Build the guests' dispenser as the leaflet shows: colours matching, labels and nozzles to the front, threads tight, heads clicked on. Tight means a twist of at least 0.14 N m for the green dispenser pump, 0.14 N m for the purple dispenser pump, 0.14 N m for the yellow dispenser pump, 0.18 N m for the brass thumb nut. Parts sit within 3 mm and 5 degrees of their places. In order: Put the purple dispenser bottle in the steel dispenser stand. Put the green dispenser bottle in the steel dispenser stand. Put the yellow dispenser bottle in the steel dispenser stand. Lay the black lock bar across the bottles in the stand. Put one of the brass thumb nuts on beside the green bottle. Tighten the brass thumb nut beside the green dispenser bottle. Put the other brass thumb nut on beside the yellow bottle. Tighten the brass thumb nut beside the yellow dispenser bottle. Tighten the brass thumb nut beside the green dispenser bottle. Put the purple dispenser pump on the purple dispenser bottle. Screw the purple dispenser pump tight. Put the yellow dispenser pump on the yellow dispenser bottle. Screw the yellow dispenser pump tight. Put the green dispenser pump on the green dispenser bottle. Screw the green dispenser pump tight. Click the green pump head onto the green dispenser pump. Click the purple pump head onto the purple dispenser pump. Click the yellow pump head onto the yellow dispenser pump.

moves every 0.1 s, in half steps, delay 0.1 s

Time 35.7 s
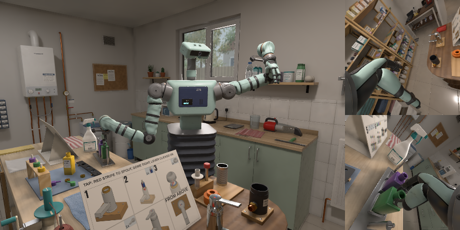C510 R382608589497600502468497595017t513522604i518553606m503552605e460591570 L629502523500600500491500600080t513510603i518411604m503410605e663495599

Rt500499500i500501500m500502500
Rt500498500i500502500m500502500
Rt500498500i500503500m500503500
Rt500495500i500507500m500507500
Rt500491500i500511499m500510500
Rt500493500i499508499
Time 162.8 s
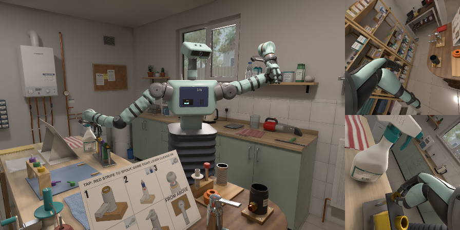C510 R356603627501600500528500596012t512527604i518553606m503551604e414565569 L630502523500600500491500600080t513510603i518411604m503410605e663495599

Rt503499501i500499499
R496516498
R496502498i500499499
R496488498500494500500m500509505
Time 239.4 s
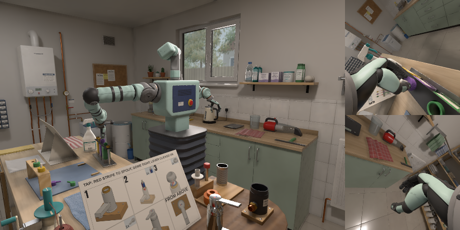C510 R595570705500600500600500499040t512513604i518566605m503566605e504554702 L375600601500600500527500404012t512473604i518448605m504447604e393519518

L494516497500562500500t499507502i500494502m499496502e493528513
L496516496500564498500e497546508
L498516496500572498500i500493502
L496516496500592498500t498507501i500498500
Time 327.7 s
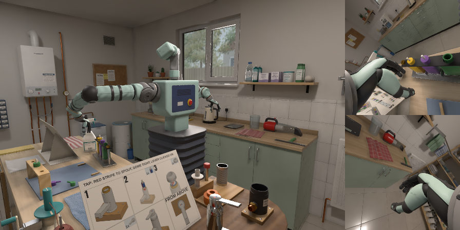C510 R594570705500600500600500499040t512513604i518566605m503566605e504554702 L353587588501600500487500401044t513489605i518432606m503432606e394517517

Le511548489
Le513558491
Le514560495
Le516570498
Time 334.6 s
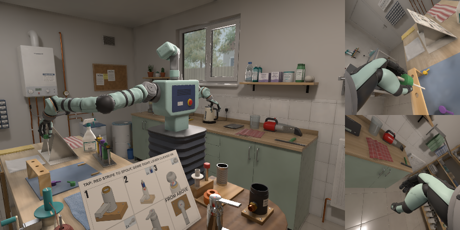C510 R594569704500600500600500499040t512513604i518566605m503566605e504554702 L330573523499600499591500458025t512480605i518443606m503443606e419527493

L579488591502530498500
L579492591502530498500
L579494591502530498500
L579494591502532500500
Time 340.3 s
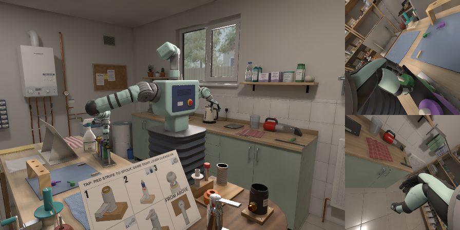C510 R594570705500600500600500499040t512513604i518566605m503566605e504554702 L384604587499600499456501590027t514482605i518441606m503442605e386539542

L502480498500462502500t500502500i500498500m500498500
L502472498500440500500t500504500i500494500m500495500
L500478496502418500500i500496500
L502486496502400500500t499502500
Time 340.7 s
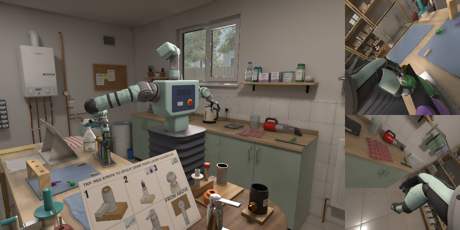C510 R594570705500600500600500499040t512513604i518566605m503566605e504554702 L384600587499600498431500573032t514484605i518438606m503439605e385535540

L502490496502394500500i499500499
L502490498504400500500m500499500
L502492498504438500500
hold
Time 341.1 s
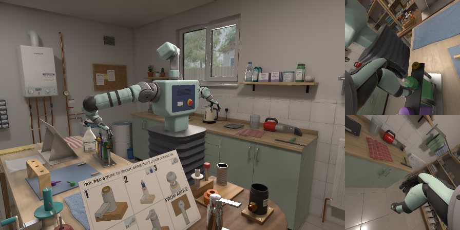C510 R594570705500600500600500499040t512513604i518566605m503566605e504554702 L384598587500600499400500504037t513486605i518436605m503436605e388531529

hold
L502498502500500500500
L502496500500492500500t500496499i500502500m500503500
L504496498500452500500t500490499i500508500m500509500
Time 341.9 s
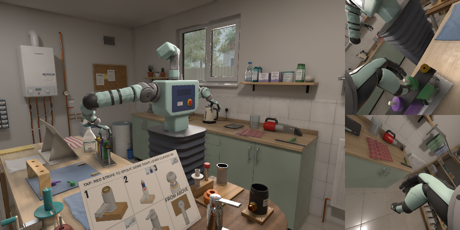C510 R594570705500600500600500499040t512513604i518566605m503566605e504554702 L384598587500600500411500455024t513479604i517442605m503441605e393527519

L502498502500408500500t500499501i500503501
L502496502500392502500t500496500i500504500m500504500
L504498500500396502500t500491498i500505499m500503499
L504510500502436500500t502481494i500511496m501506498
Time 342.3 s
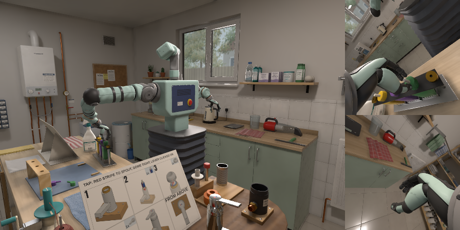C510 R594570705500600500600500499040t512513604i518566605m503566605e504554702 L384598587500600499451499413018t513477605i517446605m503446605e398518512

L502522500504486500500t500498500i500501500m500501500
L500518500502544500500t500495499i500503500m500502500
L500512498500592500500t498509503i500494503m500497502
L498512500500612500500t497510503i501493503m500495502e470570547
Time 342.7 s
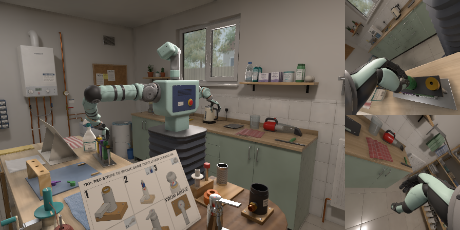C510 R595570704500600500600500499040t512513604i518566605m503566605e504554702 L385600587500600500463500407002t515467602i517453603m504451604e399518510

L498512502500616500500t497511503i501491502e464562564
L498514500498616500500t496512503i501490502m500495502e463554574
L498514500498616500500t495513502i501490502m500495502
L498514500498616500500t495514502i501490502
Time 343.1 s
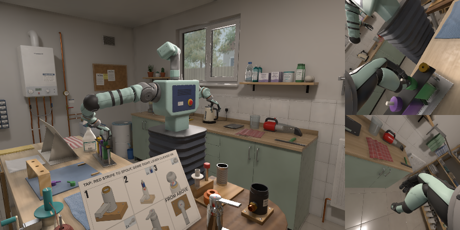C510 R595570705500600500600500499040t512513604i518566605m503566605e504554702 L385600587500600501406500467006t516469603i518451604m504449604e392530522

L498514500498618500500t494514502i501491502
L496514500498618500500t494513502i500491502m499495502
L496514500498616498500t494513502i500492502
L498514500498616498500t498503501i499502500m500498501
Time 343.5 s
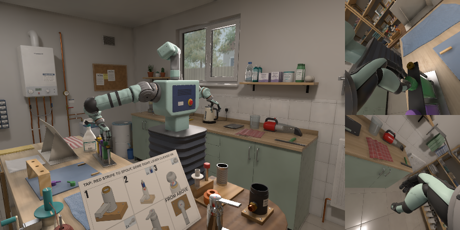C510 R595570705500600500600500499040t512513604i518566605m503566605e504554702 L384600587499600500415499552014t514473604i518443606m504448604e386534536

L498512502500608498500t500496499i499509498m500501500e493506531
L500498502500568498500t500491498i499512497m500502500e494492517
L502484500498516500500
L502484498498456500500t500496499i500505499
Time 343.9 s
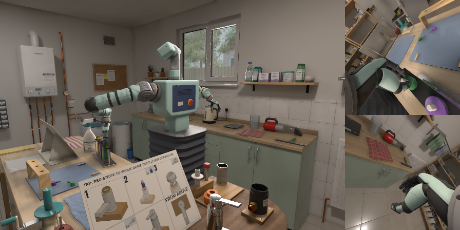C510 R595570705500600500600500499040t512513604i518566605m503566605e504554702 L384600587500600501470499596010t514470603i517447605m503449604e384534542

L502490496500408500500t500498500i500502500m500502500
L504494496500390500500t500501500i501500500m500501500
L506496495502386500500e514496454
L506496497502386500500t500501500i500499500
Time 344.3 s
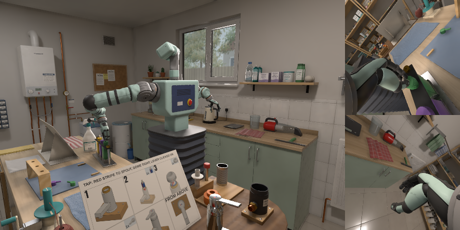C510 R594570705500600500600500499040t512513604i518566605m503566605e504554702 L384598587500600499424500565003t513467603i517451604m503451604e384530539

L504496498500386500500t500501501
L504496498500386500500t500505502i500496501m500496501
L504496500502386500500t500506502
L502496500502386500500t500505501
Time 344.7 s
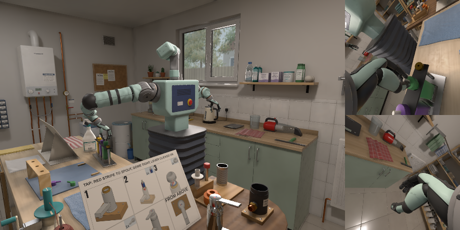C510 R594570705500600500600500499040t512513604i518566605m503566605e504554702 L385598587500600499402500482008t513471604i518450604m503450605e389527526

L502496500502386502500t500502500m500499500
L504498500502386502500
L504500500502394502500
L502510500502436502500t500499500
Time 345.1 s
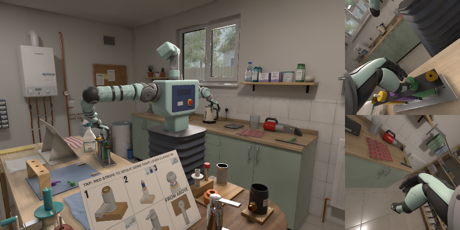C510 R594570704500600500600500499040t512513604i518566605m503566605e504554702 L384599587500600499460499408015t513475605i518447605m503447605e398513511

L502522502502486500500
L502518502502544500500
L502514498500592500500
L498514496500614498500t500498499i500499501e470570545
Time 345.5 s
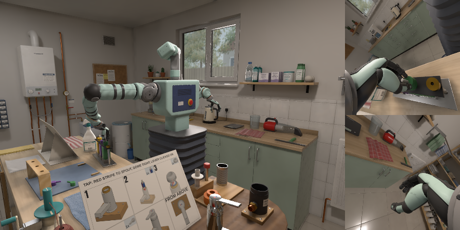C510 R595570705500600500600500499040t512513604i518566605m503566605e504554702 L385600587499600500464500407015t513476605i518448605m503448604e398516512

L496514496500618498500t500497499m500498501e466562560
L498514498498618500500i500498501
L498514498498616500500i500498501
L498514498498618500500t499496499m500497502
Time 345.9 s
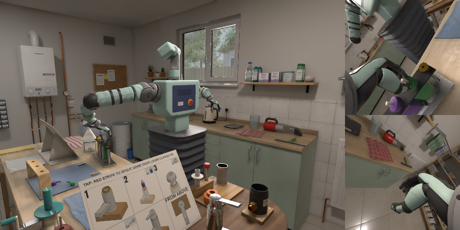C510 R595570705500600500600500499040t512513604i518566605m503566605e504554702 L385600587500600501406500467015t513476605i518448605m503448604e391528523

L496514500498618502500
L496514500498616502500t499496499e478512566
L498514500498618502500t498496499
L496514498498618502500m500497502
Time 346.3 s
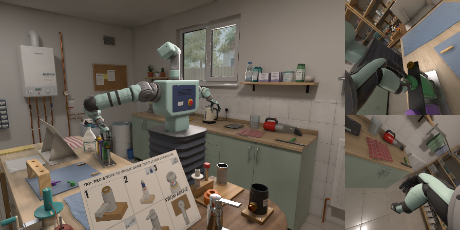C510 R595570705500600500600500499040t512513604i518566605m503566605e504554702 L384601587501600501414500552015t514475604i517447605m504448605e385532537

L496510498498610502500
L498498500500568500500
L498484498500516500500m500496503
L500484496500456502500t500501500i501502500
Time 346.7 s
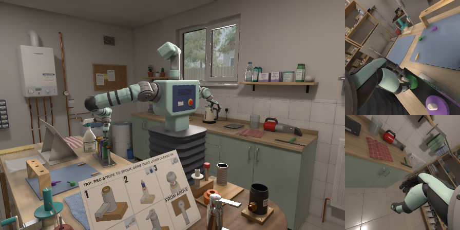C510 R595570705500600500600500499040t512513604i518566605m503566605e504554702 L384600587500600500470500595013t512472604i518445606m504447605e384533543

L502492496500410502500t501502501i500502500m500501500
L504494498500390500500m500502498
L504494498502386500500m500503498e514500454
L504496498502386500500
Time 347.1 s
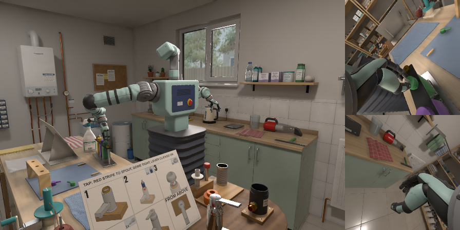C510 R594570705500600500600500499040t512513604i518566605m503566605e504554702 L384599587500600499424500565014t513474604i518447606m504446607e384529539

L504498496500386500500
L502498498500386500500
L502496498502386500500
L504496500502386500500
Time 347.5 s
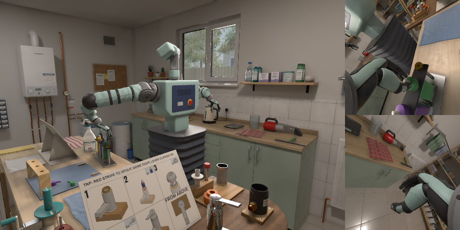C510 R594569705500600500600500499040t512513604i518566605m503566605e504554702 L384599587500600499402500482013t513474605i518448606m504447605e389527526

L504498500502386502500
L504498500502386502500
L504498500502394502500
L502510500502436502500
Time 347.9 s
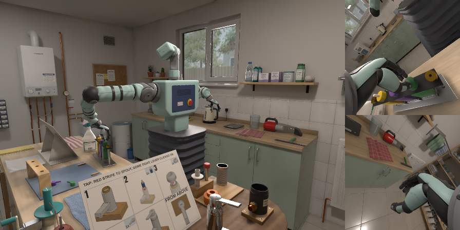C510 R594569705500600500600500499040t512513604i518566605m503566605e504554702 L384599587500600499451499413013t513474605i518448606m504447605e397516513

L502522502502486500500
L500518502502544500500
L500516496500592500500i500498500m500499500e479562528
L498516496500614498500e470570545
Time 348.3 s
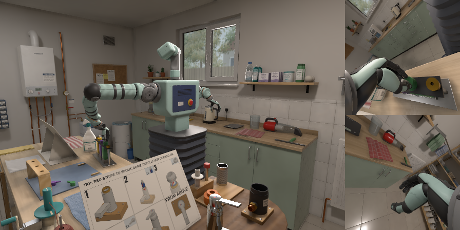C510 R595570705500600500600500499040t512513604i518566605m503566605e504554702 L385600587499600500464499407013t513475605i517449605m504448605e397516512

L498516498500618498500t499499500e466566560
L498516500500618498500i501498500e466558568
L498516500500618498500
L500516500498616498500
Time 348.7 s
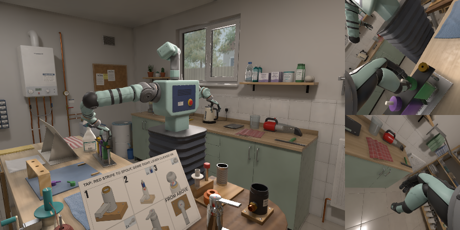C510 R595570705500600500600500499040t512513604i518566605m503566605e504554702 L384601586499600500406499467013t514474604i518448605m504447605e391527523

L500514500498616498500t497501500m499499501
L500514500498618498500e480520566
L498514500498618498500e484512560
L498514500498618498500t496501500i500499501
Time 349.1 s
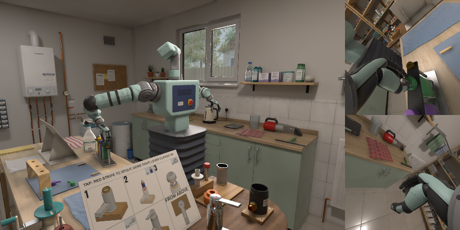C510 R595570705500600500600500499040t512513604i518566605m503566605e504554702 L384601587499600500421499561013t514473604i518447605m503448605e384532540

L500514502498610500500
L500514502500568500500m500499501
L500514500500524498500t497502501
Lt501501500
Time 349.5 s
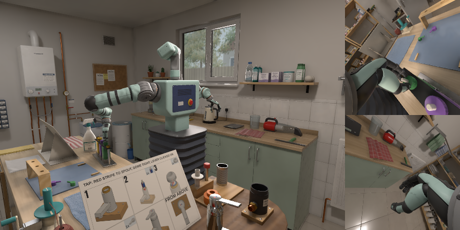C510 R595570705500600500600500499040t512513604i518566605m503566605e504554702 L384601587499600500470500595014t511474604i518446605m503448605e384533543

Lt502500500
L498510500i500501500m500497502
L498496500t502499500
L500484500502494500500t503499500
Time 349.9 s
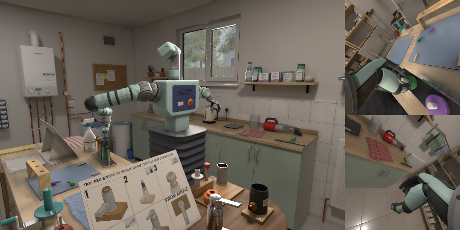C510 R595570705500600500600500499040t512513604i518566605m503566605e504554702 L384601587500600499472501596015t511475604i518446606m503448604e384533544

L502484498502454502500t501500500i500502500
L502490496500410502500m500501500
L504494496500392500500
L504496496500388500500m500501499
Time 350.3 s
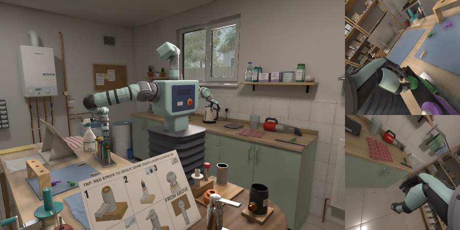C510 R594570705500600500600500499040t512513604i518566605m503566605e504554702 L384599587500600500440500580015t513474604i518447606m503446606e384530541

L504496498502386500500
L502498498502388500500
L502498498502388500500
L502496498502386500500
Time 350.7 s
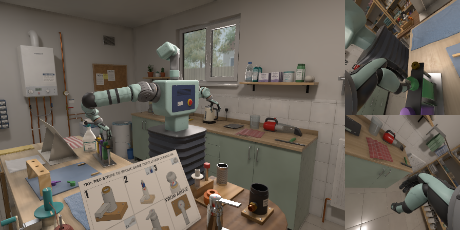C510 R594570705500600500600500499040t512513604i518566605m503566605e504554702 L384599587500600499400500507014t513474604i518448606m503447605e387527531

L504496500502388500500
L504496500502388500500
L504496500502388500500
L504500500502396502500
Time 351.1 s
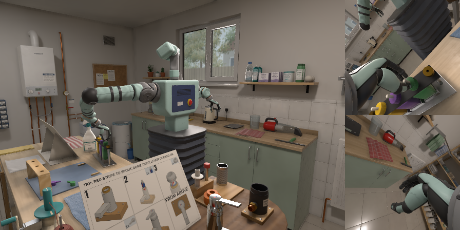C510 R594569705500600500600500499040t512513604i518566605m503566605e504554702 L384599587500600499431499428014t513474604i518448606m503447605e394518517

L502512500502436502500
L500522500502486500500
L500518500500544500500
L500516496500592500500i500498500
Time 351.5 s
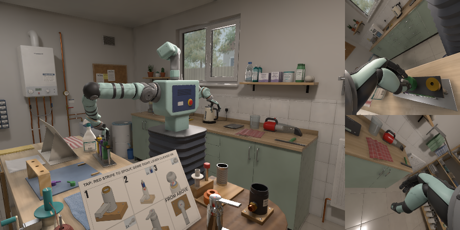C510 R595570705500600500600500499040t512513604i518566605m503566605e504554702 L384601587500600500472500404014t513475604i518449605m503447605e397513513

L498516496500614498500t499499500e470564545
L496516496500618498500i500497500e466558560
L496516498500618498500e465554572
L498516500498616500500t499499501
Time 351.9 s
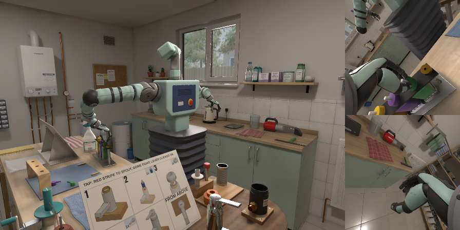C510 R595570705500600500600500499040t512513604i518566605m503566605e504554702 L384601587500600501413500451014t514474604i518448605m503447605e392523521

L500514500498616500500t498500501i500499501m501501501
L500514500498618498500
L498516500498618498500i500501500
L498516500498618498500t496500501
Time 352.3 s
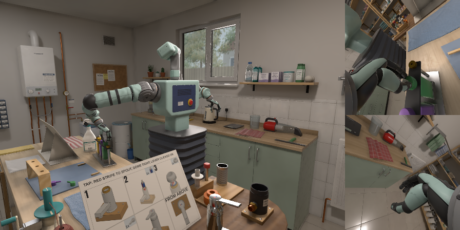C510 R595570705500600500600500499040t512513604i518566605m503566605e504554702 L384601587499600501407499535014t515473604i518446606m504447605e386530535

L498516500498618498500t496501500
L498516500498618498500t495502500i500502499
L500516498498616500500m499499501
L500516498498616500500i500503500
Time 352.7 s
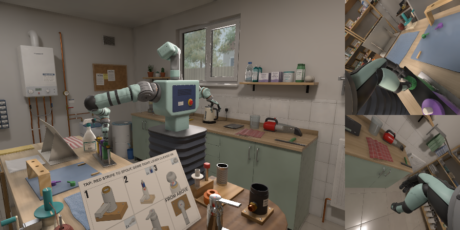C510 R595570705500600500600500499040t512513604i518566605m503566605e504554702 L384601587500600501468499595013t514472604i518446605m504448605e384532543

L500516500498616498500i500503500e510524483
L502512500498608498500t497502501m500498502e517528468
L504498498498568500500t497503501
L504486498498516500500i500503499
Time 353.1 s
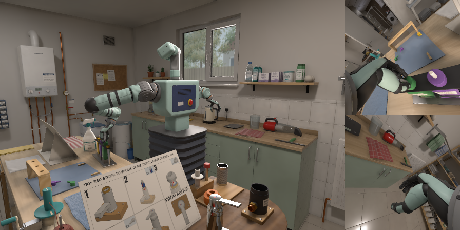C510 R595570705500600500600500499040t512513604i518566605m503566605e504554702 L384601587500600501551499586013t512473604i518446606m503448605e386536539

L502486500500458500500t500501500i500503499m500498501
L500490500500414500500t503499500i500499500m500500499
L502494500498434500500
hold
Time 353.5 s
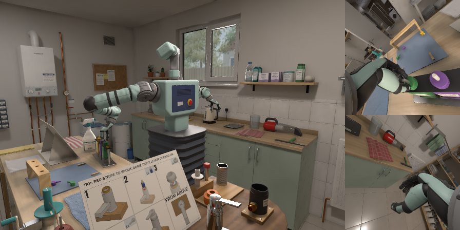C510 R594569705500600500600500499040t512513604i518566605m503566605e504554702 L384600587500600500528500596014t510475605i518449605m503447606e384532542

L502496498500496500500
hold
hold
hold
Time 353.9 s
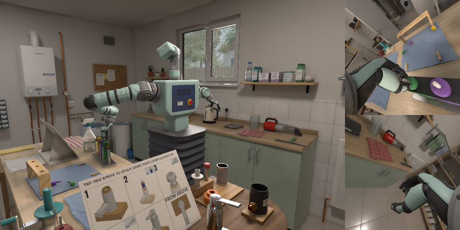C510 R594570705500600500600500499040t512513604i518566605m503566605e504554702 L384599587500600500518500598014t512474605i518448605m503447605e383531543

hold
hold
L502496498500492500500
L502496496500456500500
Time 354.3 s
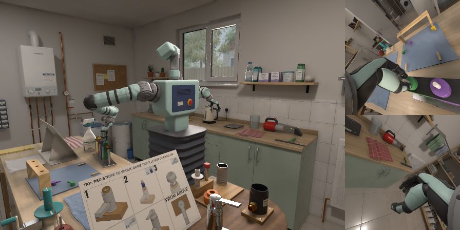C510 R594570705500600500600500499040t512513604i518566605m503566605e504554702 L384599587500600500518500598014t512474605i518448605m503447605e383531543

L502498496500420500500
L502498498500404500500
L502496498500400500500
L502496496500400500500
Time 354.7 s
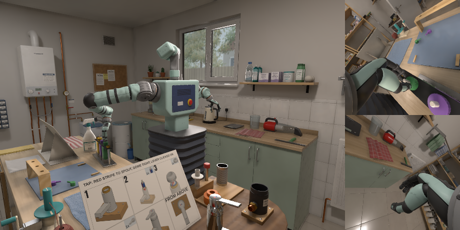C510 R594570705500600500600500499040t512513604i518566605m503566605e504554702 L384599587500600500467500594014t513474605i518448605m503447605e383528544

L502498496500400500500
L502498498500400500500
L504496498502400500500
L504496498502400502500
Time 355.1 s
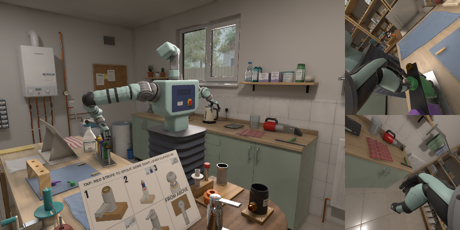C510 R594570705500600500600500499040t512513604i518566605m503566605e504554702 L384599587500600499410501544014t513474605i518448605m503447605e384526538

L504498498500400502500
L504498498502400500500
L502498498502400500500
L502498498502400500500
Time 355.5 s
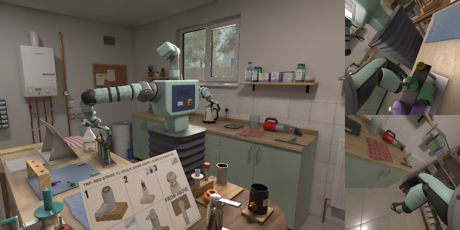C510 R594570705500600500600500499040t512513604i518566605m503566605e504554702 L384599587500600499405500469014t513474605i518448605m503447605e389521525

L504496498502402500500
L506496499502402502500
L506500499502406502500
L504512500502442500500
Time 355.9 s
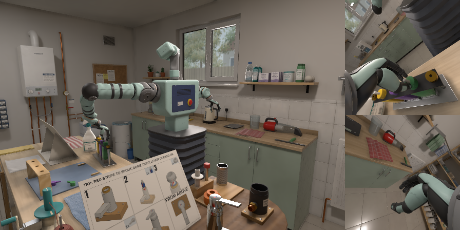C510 R594570705500600500600500499040t512513604i518566605m503566605e504554702 L384599587500600499454499411014t513474605i518448605m503447605e395512515

L502524500502490500500
L500518500500548502500
L500514496498594502500e475548529
L498514496500612500500t500499499e467556549
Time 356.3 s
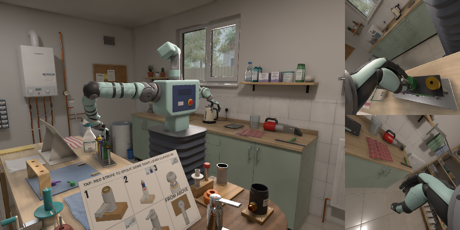C510 R595570705500600500600500499040t512513604i518566605m503566605e504554702 L384601587500600500463500407014t513475605i518448605m503448605e396513514

L498514496500616498500t500498499i500498501
L498514496498618500500m500498501
L498514496498618502500
L498514496498618502500i500498501m500498501
